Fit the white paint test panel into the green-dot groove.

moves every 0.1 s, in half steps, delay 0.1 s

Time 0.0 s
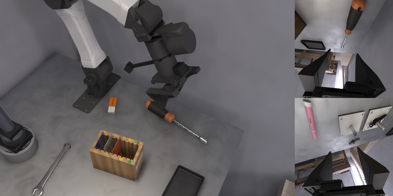C549 R442664257556583496539478589075 L519665393542587474561494579075

hold
L489486496500490498500
L472466491498474498500
L449448479495460495500
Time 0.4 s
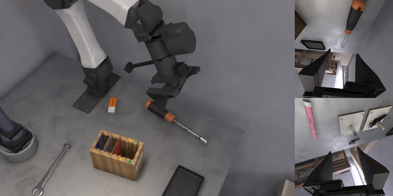C549 R442664257556583496539478589075 L518665393542587475560494580075

L430430460492452491496
L418424440492448487500
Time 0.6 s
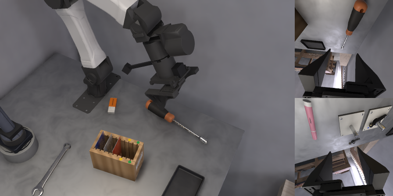C549 R442664257556583496539478589075 L516665392543587476558494581075

L414434422492448487500
L409452413492450487500
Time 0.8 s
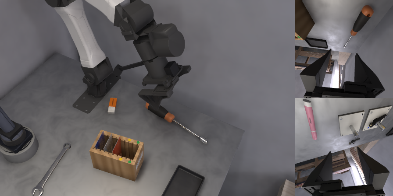C549 R442664257556583496539478589075 L511660387546586477552494585071

L406470410490450488500
L404484408490454488500
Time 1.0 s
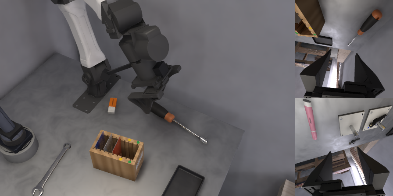C549 R442664257556583496539478589075 L504656380550584477547496588071

L399494405490458488496
L402498408489464486500
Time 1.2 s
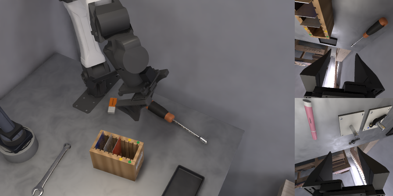C549 R442664257556583496539478589075 L497655373552583479542497591071

L407500416490472488495
L420502429490478490500
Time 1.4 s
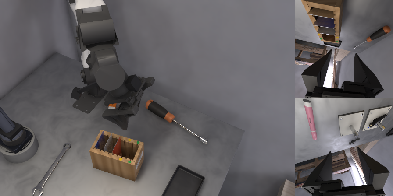C549 R442664257556583496539478589075 L489655366554582480538497592067

L437502445492484491500
L456500461495490493500
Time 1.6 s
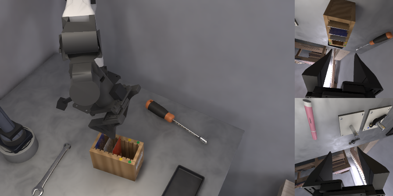C549 R442664257556583496539478589075 L482656360556581480535498594066

L475496476497496494500
L490494488
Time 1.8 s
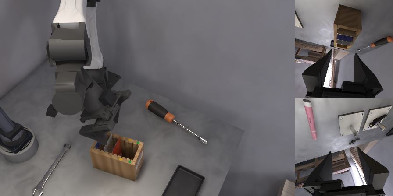C549 R442664257556583496539478589075 L478656357557580480534499594066

hold
hold
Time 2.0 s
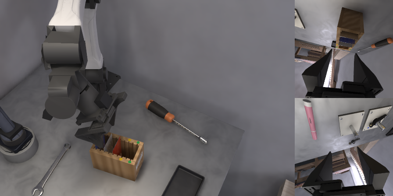C549 R442664257556583496539478589075 L476657355557579480533499594066

L504506497494502491500
L506522497489504486500
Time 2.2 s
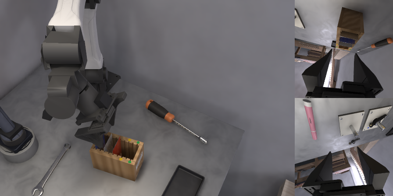C549 R442664257556583496539478589075 L476657356558579480533499594066

L506540499487506486500
L505556503490506488500
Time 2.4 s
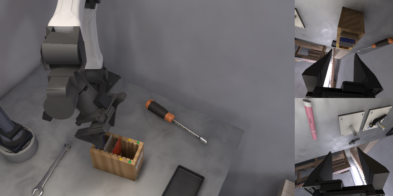C549 R442664257556583496539478589075 L476658355559578479534500594066

L505558503496504491500
L503552495499504494500
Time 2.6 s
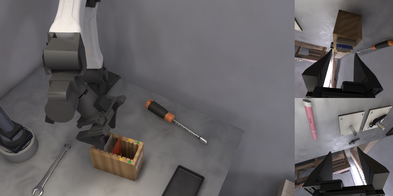C549 R442664257556583496539478589075 L476663357560577479535498594066

L503538493501504496500
L501524496
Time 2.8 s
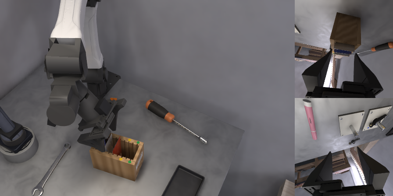C549 R442664257556583496539478589075 L476666358561577479535498594066

L502516498503502495500
hold
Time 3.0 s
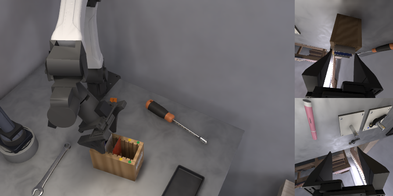C549 R442664257556583496539478589075 L476667357561577478535499594066

hold
L502510502503502495460
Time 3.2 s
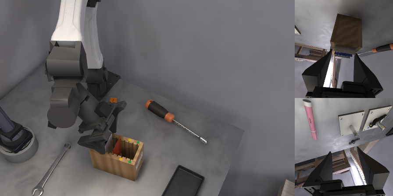C549 R442664257556583496539478589075 L476667357561576478535499593066

L502508502502500498460
L502508502504500497460
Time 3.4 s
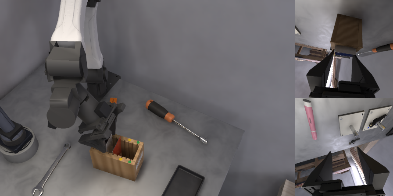C549 R442664257556583496539478589075 L476667357561576478536499593049

L502508502502500498490
L502506502502500498490
L502506502502500498490
hold
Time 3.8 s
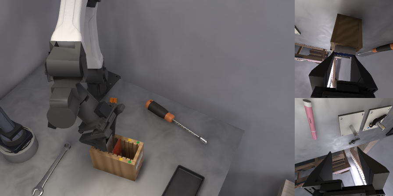C549 R442664257556583496539478589075 L476667357561576478535499593049

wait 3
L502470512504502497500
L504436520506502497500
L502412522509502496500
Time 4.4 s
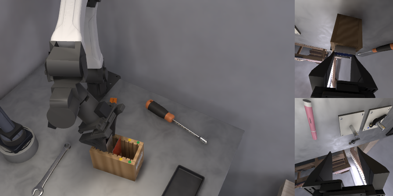C549 R442664257556583496539478589075 L477667357561576478536499593049

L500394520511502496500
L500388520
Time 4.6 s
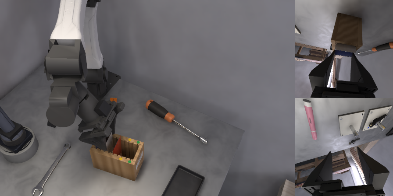C549 R442664257556583496539478589075 L477662357561576479536498593049

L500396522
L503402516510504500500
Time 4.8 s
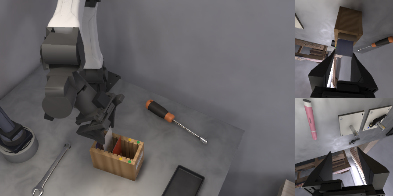C549 R442664257556583496539478589075 L476654357561576478536498593050

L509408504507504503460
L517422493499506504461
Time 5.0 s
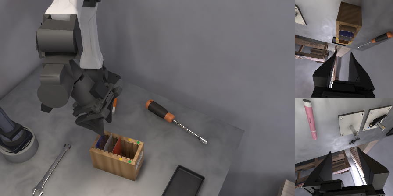C549 R442664257556583496539478589075 L476649357561576478536499593039

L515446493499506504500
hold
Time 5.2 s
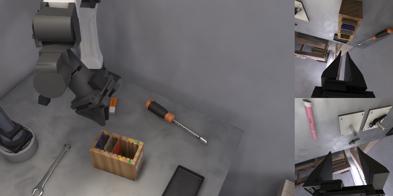C549 R442664257556583496539478589075 L477643356561576476537500593004

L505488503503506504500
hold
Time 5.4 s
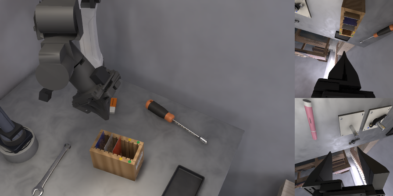C549 R442664257556583496539478589075 L479639356560576475537501593000

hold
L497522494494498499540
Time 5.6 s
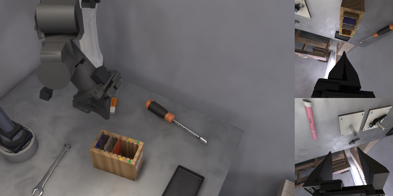C549 R442664257556583496539478589075 L479639356560576475538500592000

L495544487487494498540
L494568487487494498540
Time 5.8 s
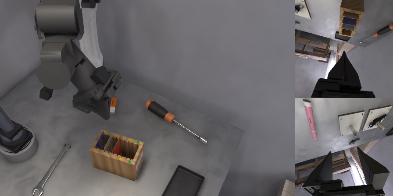C549 R442664257556583496539478589075 L478640356560576475538500592009

L494586489489492498534
L494586489
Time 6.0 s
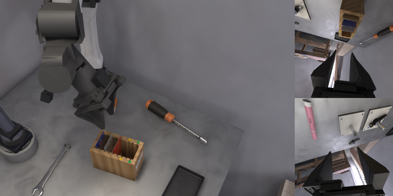C549 R442664257556583496539478589075 L478644356560577476538500593049

L494582487487494498500
L496586489489496498500
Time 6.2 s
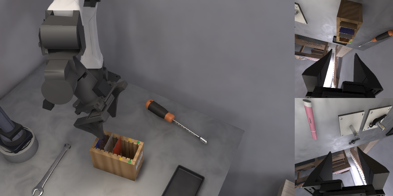C549 R442664257556583496539478589075 L477652357560577477537499593066

L496588489493498497500
L496580491497498496500
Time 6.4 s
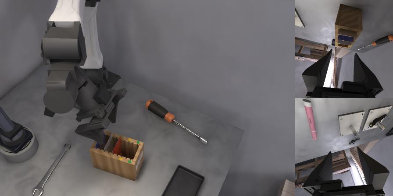C549 R442664257556583496539478589075 L477658357560577478536499593066

L499564494497500496500
L499544494499500496500
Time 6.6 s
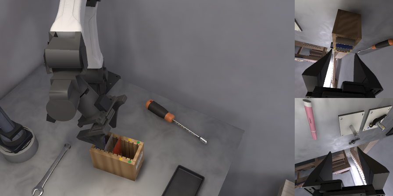C549 R442664257556583496539478589075 L477663358560577479536498593066

L501528496
R500500500 L502518498502498498500
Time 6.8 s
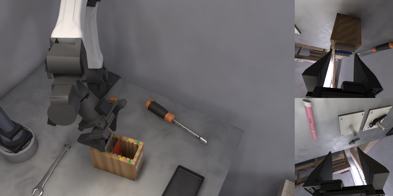C549 R442664257556583496539478589075 L476666358560577478536498593066

hold
hold
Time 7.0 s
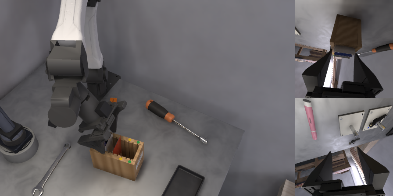C549 R442664257556583496539478589075 L476667357560577478536498593066

L502510500502498498460
L502508500502500498460
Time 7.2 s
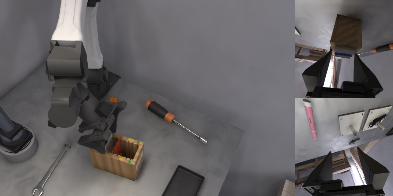C549 R442664257556583496539478589075 L476667357560577478536499593066

L502508500502500498460
L502506500502500498490
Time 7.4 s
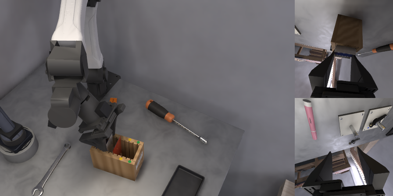C549 R442664257556583496539478589075 L476667357560577478536499593049

L502506500502500498490
L502506500502500498490
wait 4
L499470508
L499436514504500497500
L497414515508500499500
L497398515510500498500
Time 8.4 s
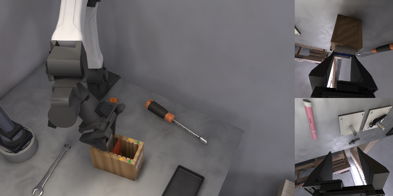C549 R442664257556583496539478589075 L476667357560577478536499593049

L499394514
L499400514
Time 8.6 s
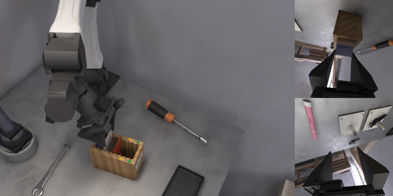C549 R442664257556583496539478589075 L476660357560577478536499593049

L501406508508502501500
L508410501505506503500
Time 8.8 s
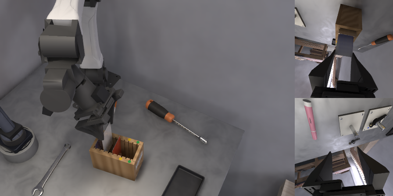C549 R442664257556583496539478589075 L476652357560577478536499593049

L521414484491510506500
L539420468479512506500
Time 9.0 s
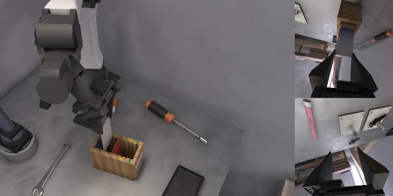C549 R442664257556583496539478589075 L477645357560577478536499593049

L557448467475512509500
L569476469475510509500
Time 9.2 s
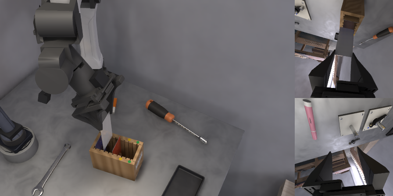C549 R442664257556583496539478589075 L478641356559577476537501593049

L572490470471508507500
L569502475471506505500
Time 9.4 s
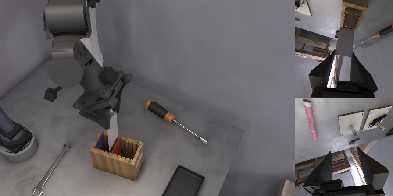C549 R442664257556583496539478589075 L483639355558577473536505593049

L551522489479504506500
L532532496483502505500
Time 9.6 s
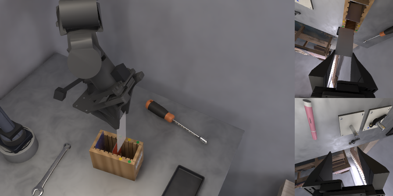C549 R442664257556583496539478589075 L488638354557576469536511593049

L516526499489500504500
L506514501
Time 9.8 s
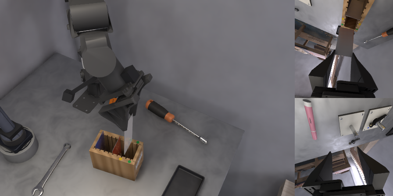C549 R442664257556583496539478589075 L492641354556576468535513593049

L502504500
hold
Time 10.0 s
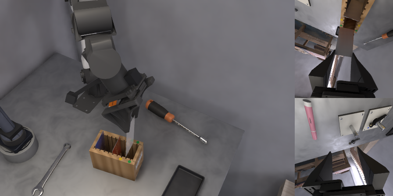C549 R442664257556583496539478589075 L492643355556576467535515593049

hold
hold
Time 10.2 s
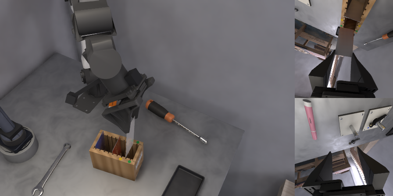C549 R442664257556583496539478589075 L492643354556576466535515593049

L501514494500496498500
L502528491501494496500
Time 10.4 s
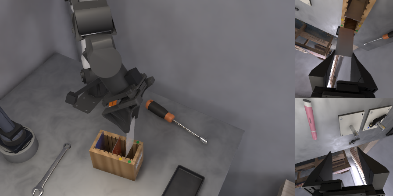C549 R442664257556583496539478589075 L492643354556576466535516592049

L503530495
L506526501499496496500
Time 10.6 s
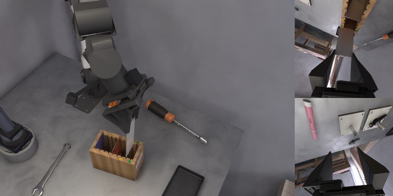C549 R442664257556583496539478589075 L492644354556576466534516593049

L508518509502498498500
L510510510
